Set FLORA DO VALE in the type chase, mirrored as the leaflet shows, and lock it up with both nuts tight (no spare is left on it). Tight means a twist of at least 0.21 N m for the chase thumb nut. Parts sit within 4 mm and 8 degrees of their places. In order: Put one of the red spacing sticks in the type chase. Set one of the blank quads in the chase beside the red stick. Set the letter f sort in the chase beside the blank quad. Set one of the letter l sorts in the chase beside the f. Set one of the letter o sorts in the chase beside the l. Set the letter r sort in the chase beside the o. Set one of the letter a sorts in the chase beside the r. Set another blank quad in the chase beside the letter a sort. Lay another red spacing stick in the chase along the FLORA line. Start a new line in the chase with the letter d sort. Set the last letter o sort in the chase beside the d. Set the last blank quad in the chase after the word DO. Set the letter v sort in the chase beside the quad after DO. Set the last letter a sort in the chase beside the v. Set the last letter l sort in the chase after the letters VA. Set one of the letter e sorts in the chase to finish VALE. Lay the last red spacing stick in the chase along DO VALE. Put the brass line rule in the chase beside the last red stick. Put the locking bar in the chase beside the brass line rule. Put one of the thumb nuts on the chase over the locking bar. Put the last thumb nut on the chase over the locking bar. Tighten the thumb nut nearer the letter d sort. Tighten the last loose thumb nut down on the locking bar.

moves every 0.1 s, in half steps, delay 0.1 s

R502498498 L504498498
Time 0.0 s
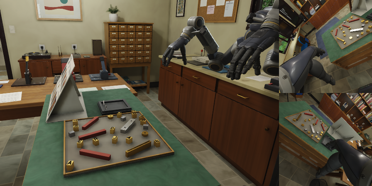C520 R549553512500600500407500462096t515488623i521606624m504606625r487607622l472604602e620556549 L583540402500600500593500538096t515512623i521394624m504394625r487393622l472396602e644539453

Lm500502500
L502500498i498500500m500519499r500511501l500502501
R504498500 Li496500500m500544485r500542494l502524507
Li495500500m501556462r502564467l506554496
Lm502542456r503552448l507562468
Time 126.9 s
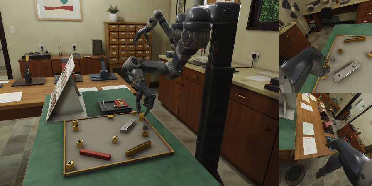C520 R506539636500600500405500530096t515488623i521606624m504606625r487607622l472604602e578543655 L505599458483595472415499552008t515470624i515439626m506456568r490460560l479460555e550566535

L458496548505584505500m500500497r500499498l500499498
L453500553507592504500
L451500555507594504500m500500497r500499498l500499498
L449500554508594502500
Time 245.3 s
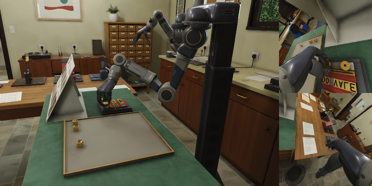C520 R506539636500600500405500530096t515488623i521606624m504606625r487607622l472604602e579543655 L456605496504600505566494575021t515475624i524439626m506439625r490459565l479461559e539587491

L502498498502506500500r500500497
L502498500502536500500t502487497i498509498m499507498r500500497l500500498
L502500500500570500500i498509497l500500498
L504500501500584500500t502486496i498510497m500507497r500500497l500500498
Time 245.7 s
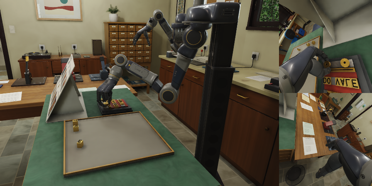C520 R506539636500600500405500530096t515488623i521606624m504606625r487607622l472604602e579543655 L456605496505600504579493561020t515474624i524439626m506439625r490460561l479460555e540587490

L504500501500586500500t501483495i498512496m500507496l500499498
L504500501500588500500t501481495i498513496m500508496r500499497l500499498
L504500499502588500500t501481494i498514495m500509496l500499498
L504500499502588500500r500499498l500499498
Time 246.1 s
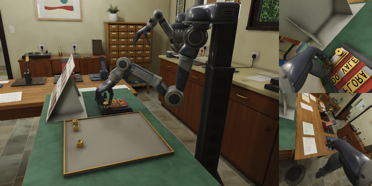C520 R506539636500600500405500530096t515488623i521606624m504606625r487607622l472604602e579543655 L456605497507600500600493500019t515473624i524439626m506439625r490459558l478459553e545589485

L504500499500588500500
L504500499500588500500
L505500497500586498500r499499499
L505500497500586498500
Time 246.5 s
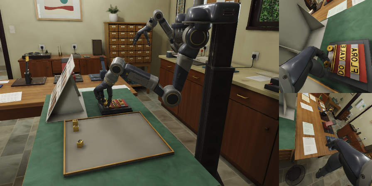C520 R506539636500600500405500530096t515488623i521606624m504606625r487607622l472604602e579543655 L456605497505600496578494438019t515473624i525439626m507439625r490458557l478458551e541588482

L505498497500582498500
L505498495502552500500
hold
hold
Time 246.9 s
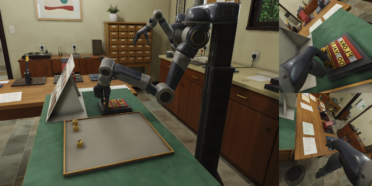C520 R506539636500600500405500530096t515488623i521606624m504606625r487607622l472604602e579543655 L456605497502600495542494409019t515473624i525439626m507439625r490458556l478458551e531584479

hold
L503498495498498498500t501486496i498510496m499507497
L503498495498494498500t500495499i499503499m500502499
L503498495500492498500t500501500i500499500m500499500
L503498495500486500500t500502500i500498500m500498500
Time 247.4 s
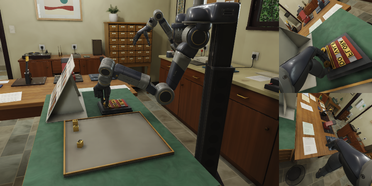C520 R506539636500600500405500530096t515488623i521606624m504606625r487607622l472604602e579543655 L456605497503600494543494410020t515473624i525438626m506438625r490458556l478458551e531584479

L503498497498458500500t500504500i500497500m500498500
L501498496498430500500t500505500i500497500m500497500
L500498498500418500500t500505500i500491499m500492499r500500503l501502503
L500498498500416500500t500502500i499493499m500492499r500501504l500501503
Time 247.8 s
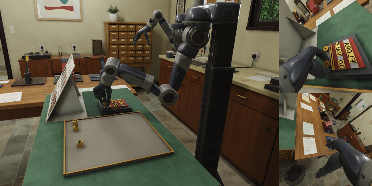C520 R506539636500600500405500530096t515488623i521606624m504606625r487607622l472604602e579543655 L456604496505600495568493427027t515477624i525434626m507434626r490458556l478458551e537587481

L500500498500416500500m500494500r500502507l501502505
L502500498500416500500i499499500m500499500l500501503
L502500498500416500500r500500504
L500500498500416500500r500500502l500500502
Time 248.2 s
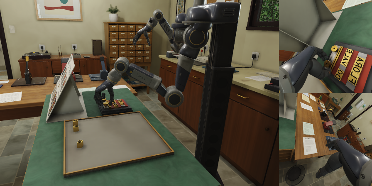C520 R506539636500600500405500530096t515488623i521606624m504606625r487607622l472604602e579543655 L456604496507600499598493483036t515479624i524428625m507427625r490460563l479460556e545589483

L500500498500416500500r500500502
L502498498500416502500r500500502
L502500498500416500500l501500501
L500500498500420500500l501500501
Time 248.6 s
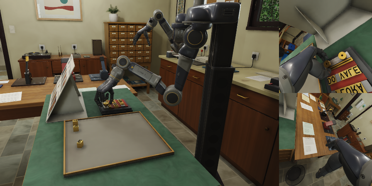C520 R506539636500600500405500530096t515488623i521606624m504606625r487607622l472604602e579543655 L456604496506600503589494545036t515479624i524428625m507428625r490460565l478460558e544589487

L501500496500450500500
hold
Ll500501501
hold
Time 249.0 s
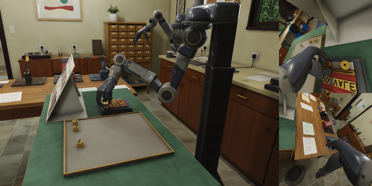C520 R506539636500600500405500530096t515488623i521606624m504606625r487607622l472604602e579543655 L456605496504600505566494575036t515479624i524428625m507428625r490460566l479460559e539587491

L502498500500500500500t500497500i500504500m500504500
hold
Lt500497500i500504500m500504500
Lt500497500i500504500m500504500
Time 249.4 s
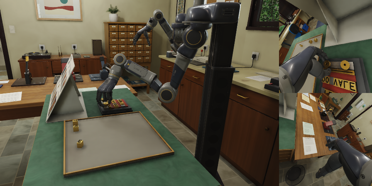C520 R506539636500600500405500530096t515488623i521606624m504606625r487607622l472604602e579543655 L456605497504600505566494575031t515477624i524431625m507430625r490460566l479461560e539587491

Li500504500m500504500
Lt500497500i500504500m500504500
Li500505500m500504500
Lt500497500i500505500m500499500
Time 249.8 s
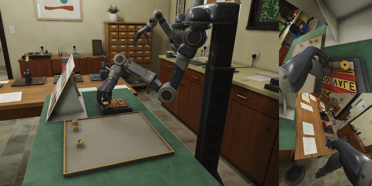C520 R506539636500600500405500530096t515488623i521606624m504606625r487607622l472604602e579543655 L456605496504600505566494575023t515474624i524436625m507435625r490460566l479461560e539587491

Lt500501501i500501500m500501500
L502500498t501493499i499503499m500504499r500500499l500499499
Lt501486496i499506497m499508497r500500497l501500497
Lt501488497i499506498m499506498
L502500498500506500500t501488496i499506498m499507497r500500497l501499497
L502500498500536500500i499506498r500500497l501499497
L502500500500570500500t501486496i499508498m500508497
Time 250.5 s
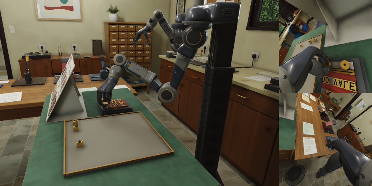C520 R506539636500600500405500530096t515488623i521606624m504606625r487607622l472604602e579543655 L456605497504600505567494574020t515472624i524437625m506436625r490460563l479461557e539587491

L502500500502584500500r500500497l500500498
L502498498502586500500t500484496i498509498m500509497l500500498
L502500498500586500500t500482495i498510497m500510497r500499497l500500498
L502500498500588500500t500481494m500511496r500499497l500499498
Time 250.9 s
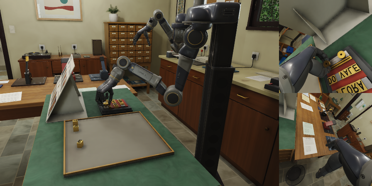C520 R506539636500600500405500530096t515488623i521606624m504606625r487607622l472604602e579543655 L456605497507600502597493524019t516471624i524438625m506436625r490460560l479460554e545589485

L502500498502588500500
L502500498502586500500t499481494r500499498l500499499
L502500498500586500500
L502500498500588500500e452486493
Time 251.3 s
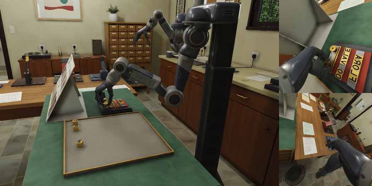C520 R506539636500600500405500530096t515488623i521606624m504606625r487607622l472604602e579543655 L456605497506600498591493459018t516471624i524438625m506437625r490459557l478459552e543589482

L502500498500588500500r500499499l500499499
L502498498500580500500
L501498496502550500500
hold
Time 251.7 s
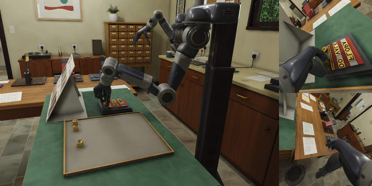C520 R506539636500600500405500530096t515488623i521606624m504606625r487607622l472604602e579543655 L457605497503600494548493413018t516471624i524439625m506437625r490458556l478458551e532585480

hold
hold
L500498498498496500500t499486496i499507498m500508497
L500498498498494500500t500495499i500502499m500503499
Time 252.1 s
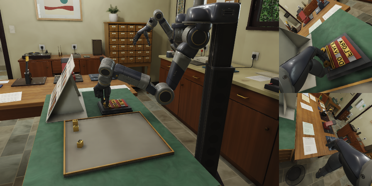C520 R506539636500600500405500530096t515488623i521606624m504606625r487607622l472604602e579543655 L456605497503600495541494409018t516471624i524438625m506437625r490457556l478458551e531584480

L500498498500494500500t500501500i500499500m500499500
L500498498502488500500t500502500i500498500m500498500
L502498498500460500500t500503500i499497500m500497500
L502498498500430500500t500504500i500496500m500496500
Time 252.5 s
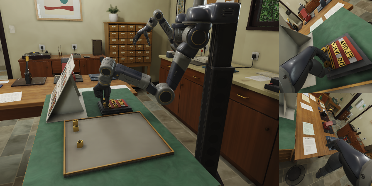C520 R506539636500600500405500530096t515488623i521606624m504606625r487607622l472604602e579543655 L456605497503600494546493411022t516473624i524437625m506435625r490457556l478458551e532585480

L502498498500418500500t500505500i499492500m500494500r500500503l500502504
L502498498500416500500t499503500i500493500r500501504l500501503
L500500498500416500500i500496500r500502507l501502506
L500500498500416500500i500499500r500501504l501501502
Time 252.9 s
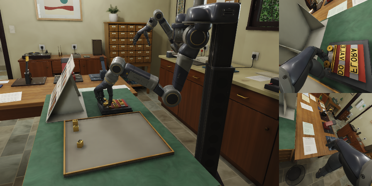C520 R506539636500600500405500530096t515488623i521606624m504606625r487607622l472604602e579543655 L456604497506600497584493445032t516478624i524431625m506430625r490458557l478459552e542589483

L500500498500416500500r500500504l500500502
L502500498500416500500r500500502l500500502
L502500498500416500500
L501500496500416500500r500500502
